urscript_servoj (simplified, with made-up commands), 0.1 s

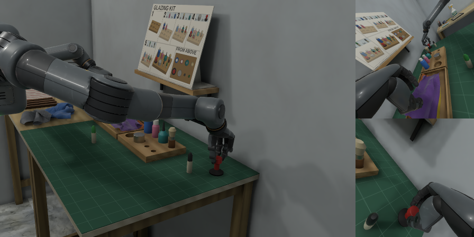R joints 45 69 -57 86 76 -39 6, 664 -357 59, -1 0 -100, 94 34 -1, 24, tips 17 24 124, 25 64 125, 6 65 125, -13 40 63. L joints 4 64 -2 117 94 -57 -33, 528 272 147, 15 -21 -97, -55 79 -25, 28, tips 17 -24 123, 26 -69 125, 6 -69 124, -13 -40 66. Torso joints 651. Base. Camera -39 -1109 531, 55 77 -32, 82 -56 5
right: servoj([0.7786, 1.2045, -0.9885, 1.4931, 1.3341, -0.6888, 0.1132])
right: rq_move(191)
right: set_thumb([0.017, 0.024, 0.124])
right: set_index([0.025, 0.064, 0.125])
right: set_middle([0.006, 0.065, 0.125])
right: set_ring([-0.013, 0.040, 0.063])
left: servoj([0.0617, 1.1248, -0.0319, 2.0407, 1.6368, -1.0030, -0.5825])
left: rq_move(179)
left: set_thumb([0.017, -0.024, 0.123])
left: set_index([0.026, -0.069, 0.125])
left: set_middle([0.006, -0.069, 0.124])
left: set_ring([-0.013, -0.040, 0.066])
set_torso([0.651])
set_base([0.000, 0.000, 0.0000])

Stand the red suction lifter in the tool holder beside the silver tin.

right: servoj([0.7781, 1.2049, -0.9884, 1.4935, 1.3341, -0.6880, 0.1132])
right: rq_move(229)
right: set_thumb([0.018, 0.034, 0.122])
right: set_index([0.024, 0.059, 0.123])
right: set_middle([0.006, 0.061, 0.123])
right: set_ring([-0.013, 0.040, 0.061])
left: rq_move(180)
set_base([0.000, 0.000, 0.0001])
